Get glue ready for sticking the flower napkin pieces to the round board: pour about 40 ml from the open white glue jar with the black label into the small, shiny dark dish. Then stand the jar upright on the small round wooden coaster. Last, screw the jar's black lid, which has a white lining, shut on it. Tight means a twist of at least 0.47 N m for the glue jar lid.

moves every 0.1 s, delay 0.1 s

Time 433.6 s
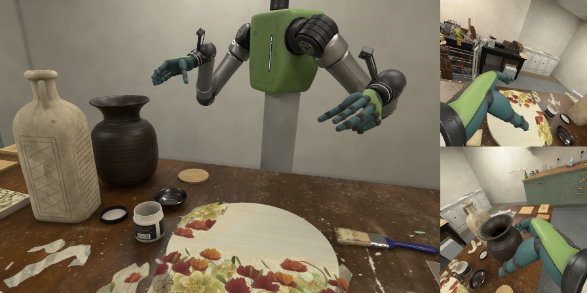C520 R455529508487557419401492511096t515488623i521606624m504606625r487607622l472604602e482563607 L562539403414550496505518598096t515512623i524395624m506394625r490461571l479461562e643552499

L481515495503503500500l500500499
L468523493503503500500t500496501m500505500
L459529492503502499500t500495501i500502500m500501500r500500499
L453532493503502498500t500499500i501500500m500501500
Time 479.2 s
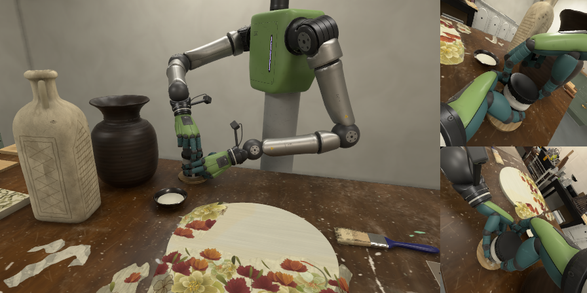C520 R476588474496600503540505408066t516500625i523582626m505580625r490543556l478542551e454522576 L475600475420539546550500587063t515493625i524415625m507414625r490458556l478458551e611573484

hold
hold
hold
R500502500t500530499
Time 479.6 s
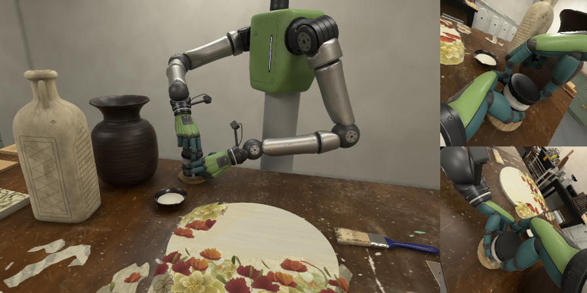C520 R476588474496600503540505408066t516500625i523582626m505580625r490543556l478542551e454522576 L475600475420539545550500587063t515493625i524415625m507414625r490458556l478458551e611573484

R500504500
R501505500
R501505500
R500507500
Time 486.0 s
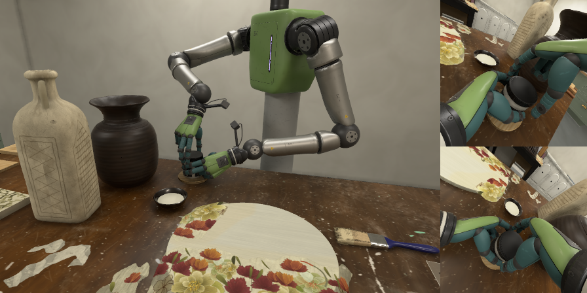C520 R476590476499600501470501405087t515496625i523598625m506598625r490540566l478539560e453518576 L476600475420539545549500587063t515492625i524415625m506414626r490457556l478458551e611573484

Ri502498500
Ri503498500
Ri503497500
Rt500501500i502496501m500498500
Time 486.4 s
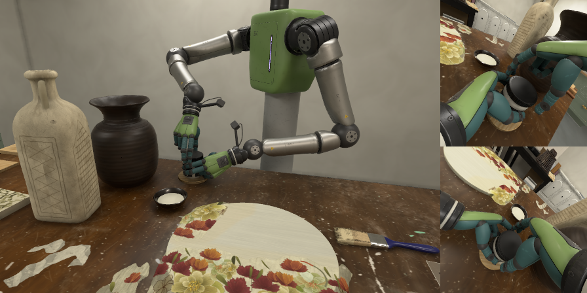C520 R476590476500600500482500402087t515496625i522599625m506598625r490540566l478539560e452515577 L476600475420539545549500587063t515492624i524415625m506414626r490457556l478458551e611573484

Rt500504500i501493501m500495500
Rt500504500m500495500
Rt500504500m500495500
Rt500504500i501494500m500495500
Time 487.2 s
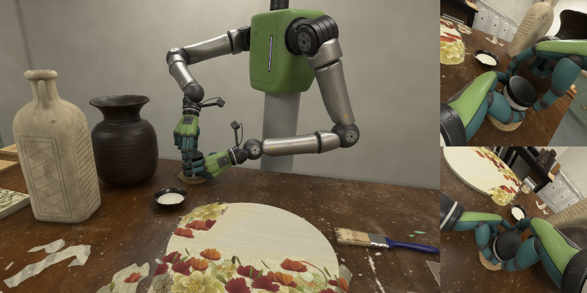C520 R476589475500600500482499402077t515501624i523597624m506588625r490540566l478539560e452516577 L476600475420539545549500587063t515492624i524415625m506414626r490457556l478458551e611573485

Rm500495500
Rm500495500
R501503501m500501500
Ri501491501m500501500
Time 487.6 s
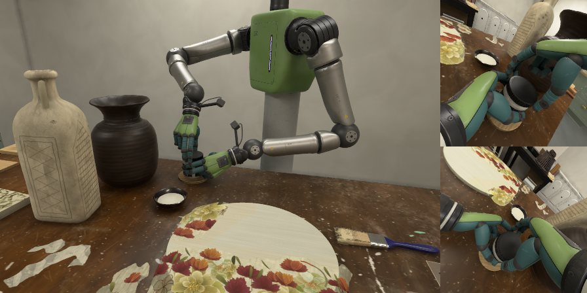C520 R476589475500600499482499402075t515499624i523595624m506583625r490540566l478539560e452516577 L476600476420539545549500587063t515492624i524416625m506414626r490457556l478458551e611573485

hold
hold
hold
hold
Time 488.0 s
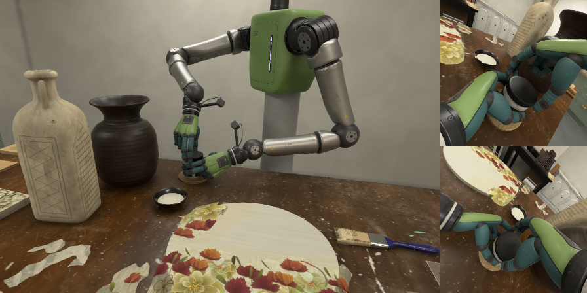C520 R476589475500600499482499402076t515499624i523595624m506584625r490540566l478539560e452516577 L476600476420539545549500587063t515492624i524416625m506414626r490457556l478458551e611573485

Rt500504500i500494501m500498499
Rt501517501i500488502m500492499r500500498l500500498
Rt501529499i500482501m500486497r500500497l501500497
Rt502533498i500478501m500484497
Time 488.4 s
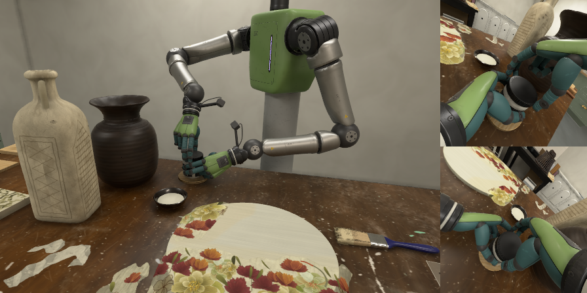C520 R476589475500600499482499402074t515501624i523595625m506584625r490540565l478539559e452516577 L476600475420539545549500587063t515492624i523416625m506414626r490457556l478458551e611573485

Ri499478500r500500497l501501497
Rt502532497m499481496r500500497
Rt502532496i499490499m499480495l500500498
Rr500500497l500500498
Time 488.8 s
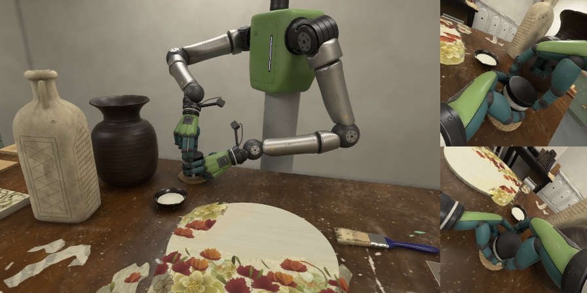C520 R476589475500600500482499402066t515504625i523585626m506584625r490540561l479540556e452516577 L476600475420539545549500587063t515492624i524416625m506414626r490457556l478458551e611573484

R500502500501502500500l500500498
R500503500501516500500
R500503500501534499500r500501498l500501498
R500503501501544499500e514526485
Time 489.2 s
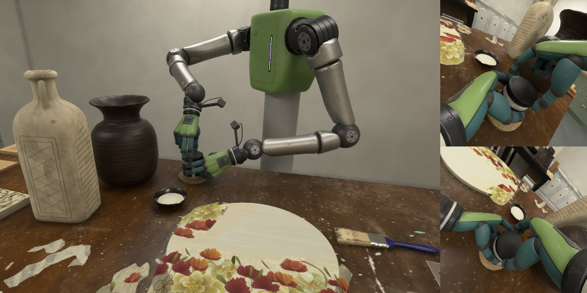C520 R476589475499600500474500403065t514504625i523585625m505584625r490540559l479540553e453518577 L476600475420539546550500587063t515492624i524416625m506414626r490457556l478458551e611573484

R500503501501547500500e517523477
R499503500501547500500r499501499l500501499e520522472
R499503500501548500500e523522469
R500503500501548500500e527523468
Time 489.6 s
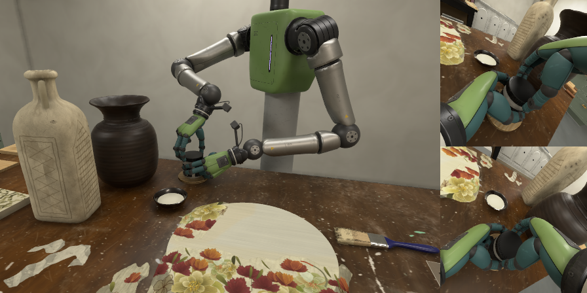C520 R476590476500600500421500438065t514504625i523585625m505583625r490541557l478541552e459528569 L476600475420539546550500587063t515492624i524415625m506414626r490457556l478458551e611573483

R500503501501548500500m500481497r500501499e531525469
R500503501501547500500
R500503501501547500500
R500503501501548500500e526502467
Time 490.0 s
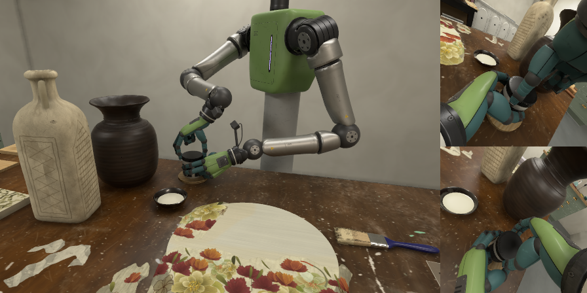C520 R476590476500600499400500501065t513504624i523585625m505583625r490542556l478542551e470537557 L476600475420539546550500587063t515492624i524415625m506414626r490457556l478458551e611573483

R500503501501547500500e516484466
R499502500501532500500e508482476
R499502500500514500500e503492490
hold
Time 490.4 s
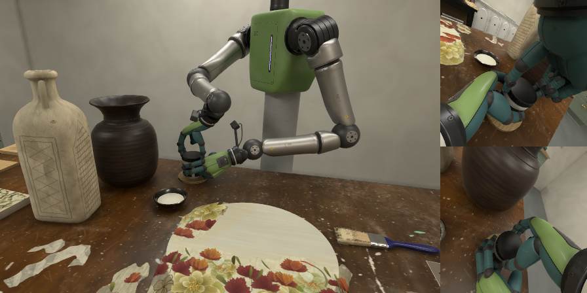C520 R476590476500600500418500557065t513504624i523585625m505583625r490542556l478542551e478534545 L476600475420539546550500587063t515492624i524415625m506414626r490457556l478458551e611573483

Rt505533497r500501500
hold
hold
hold
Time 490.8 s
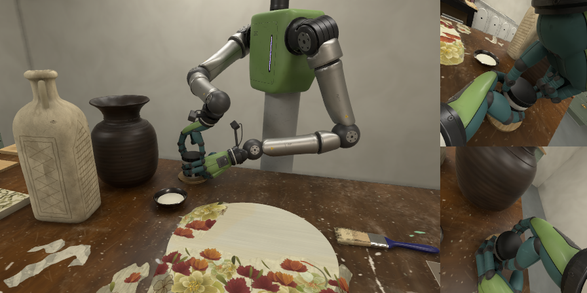C520 R476590476500600500420500559065t513504624i523585625m505583625r490543556l478542551e478533544 L475600475420539546550500587063t515492624i524415625m506414626r490457556l478458551e611573483

hold
R500500500500500500500
hold
hold
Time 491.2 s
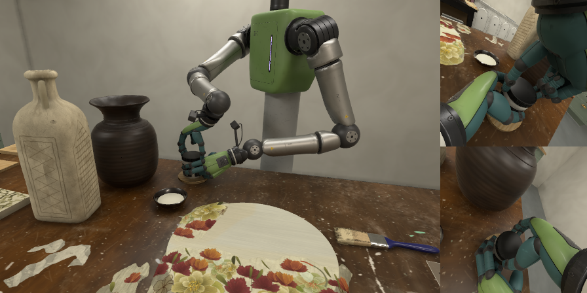C520 R476590476500600500419500559065t514504625i523585625m505583625r490543556l478542551e478533544 L475600475420539546550500587063t515492624i524415625m506414626r490457556l478458551e611573483

hold
R500500500500500500500
hold
hold
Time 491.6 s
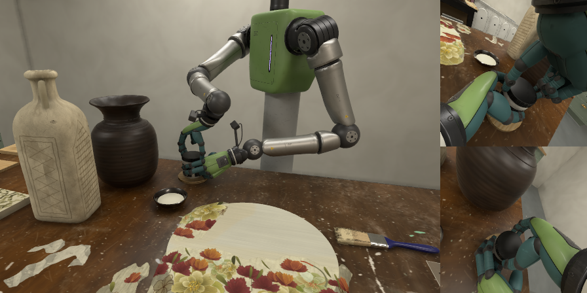C520 R476590476500600500419500559065t515504625i523585625m505583625r490543556l478542551e478533544 L475600475420539546550500587063t515492624i524415625m506414626r490457556l478458551e611573483

Lt503468495
hold
Rt502517500i500495500m500490499
Rt500499500i500499500m500499500
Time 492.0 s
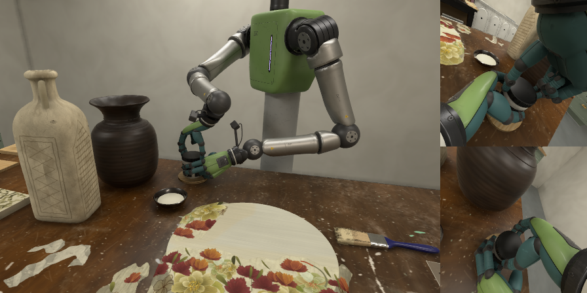C520 R476590476500600500419500559065t515504625i523585625m505583625r490543556l478542551e478533544 L476600475420539546550500587063t515492624i524415625m506414626r490457556l478458551e611573483

Ri500501500m500501500
Rt500499500i500502500m500502500
Rt500499500i500503500m500502500
Rt500498500i500503500m500503500
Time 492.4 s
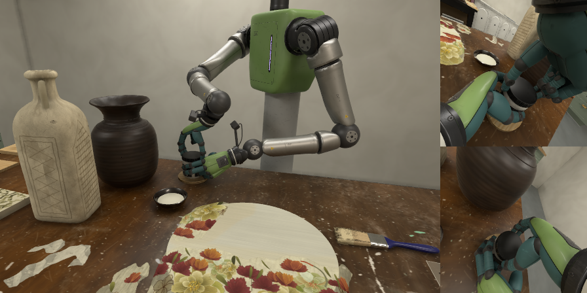C520 R476590476500600500419500559070t514501624i523587625m505585625r490543556l478542551e478533544 L476600475420539546550500587063t515492624i524415625m506414626r490457556l478458551e611573484

Rt501492500i500510500m500512500r500499502l501498502
Rt501493500r500498506l501498503
Rt501497500m501508500r500499505l500498506
Rt500502500r500499503
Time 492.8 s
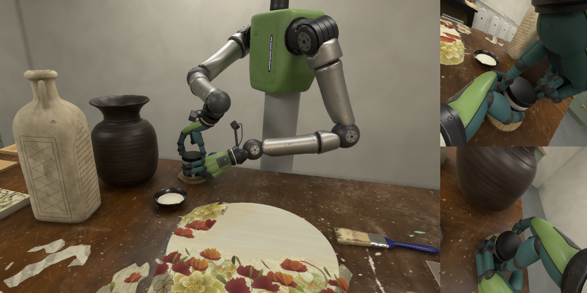C520 R476590476500600500419500559086t515494625i523596626m505595626r490542558l479540553e478533544 L476600475420539545550500587063t515492624i524415625m506414626r490457556l478458551e611573484

R499500500500490499500r500500502
R498499499500470499500r500500502l501500502
R498499499500456500500r500500502
R500499499500450500500r500500502l501500502e476502534
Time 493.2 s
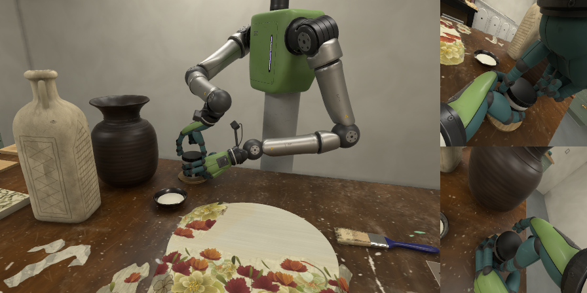C520 R476589476501600500409500542086t515496625i523597625m506597626r490541562l478539558e474532547 L476600475420539545550500587063t515492624i524415625m506414626r490457556l478458551e611573484

R501499500500449499500r500500502e479510541
R501499500499450499500l500500501e479505541
R500500500499449500500r500499501
R500501500499449500500r500499501
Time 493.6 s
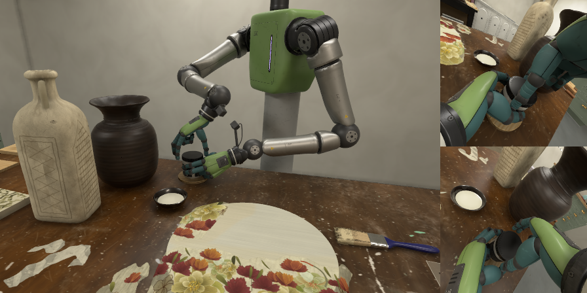C520 R476589476500600501405501468086t515497625i523597625m506597626r490541565l479539560e465533562 L476600475420539545550501587063t515492624i524415625m506414626r490457556l478458551e611573484

R500502500500450499500e478478532
R500503499500450499500e480474525
R499502499499461499500e486478517
R499500500498481499500
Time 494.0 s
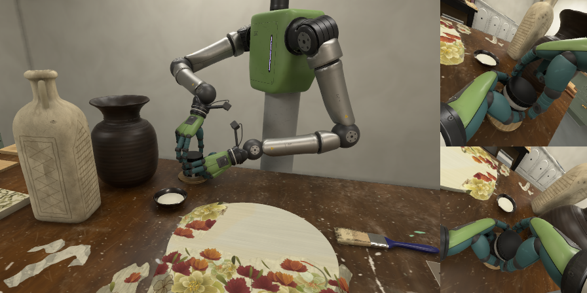C520 R476590476499600502453501412086t515497625i523597625m506597626r490540566l479539560e455524575 L476600475420539545550500587063t515492624i524415625m506414626r490457556l478458551e611573484

R500500500499495499500i501500500
hold
hold
hold
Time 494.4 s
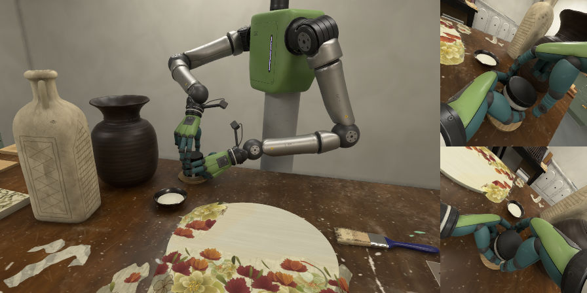C520 R476590476499600500469500405086t515497625i523598625m506597626r490540566l479539560e454521578 L476600475420539545549500587063t515492624i524415625m506414626r490457556l478458551e611573484

Ri501499500
R501501499
hold
Ri502499501
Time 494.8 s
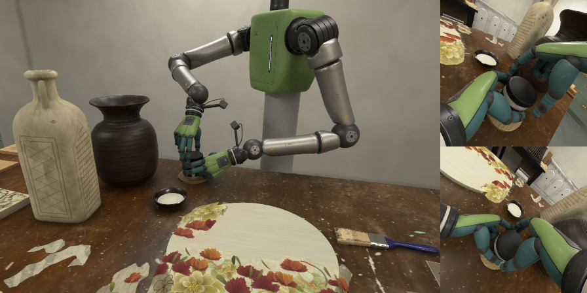C520 R476590476499600500469500405086t515497625i523598625m506597626r490540566l479539560e454522578 L476600475420539545549500587063t515492624i524415625m506414626r490457556l478458551e611573484

hold
hold
Rt500502500i501498500m500498500
Rt500504500i500497500m500496500
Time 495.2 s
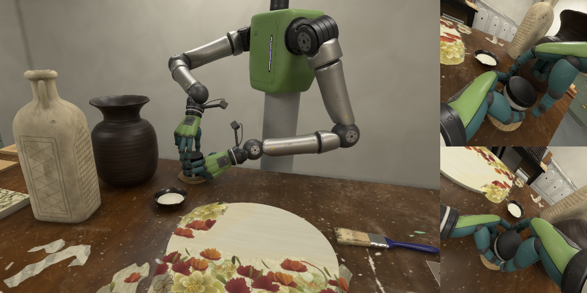C520 R476590476499600500468500405086t515497625i524598626m506597626r490540566l479539560e454522578 L476600475420539545549500587063t515492624i524415625m506414626r490457556l478458551e611573484

Rm500496500
Rt500504500i500496500m500496500
Rt500504500i501495500m500496500
Rm500495500
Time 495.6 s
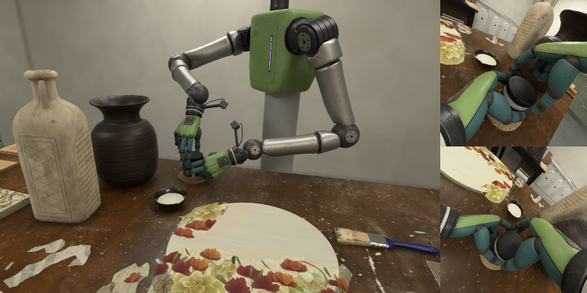C520 R476590476500600500468500405079t515501625i523597625m506593626r490540566l479539560e454522578 L476600475420539545549500587063t515492624i524415625m506414626r490457556l478458551e611573484

Rt500504500i501494501m500495500
Rt500498500i501493501m500495500
Rm500495500
Rm500495500
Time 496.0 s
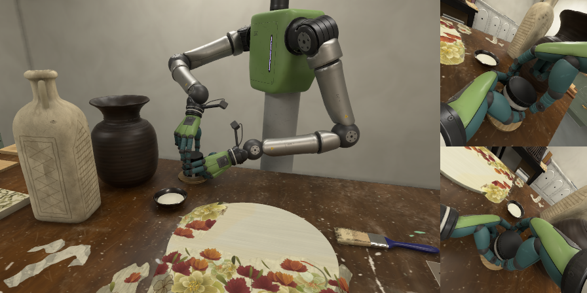C520 R476590476499600500468500405074t515503625i523596625m506587626r490540566l479539560e454522578 L476600475420539545549501587063t515492624i524415625m506414626r490457556l478458551e611573484

Rm500500499
Ri501494500
Rt500499500
Rt500505501i501497501m500497500
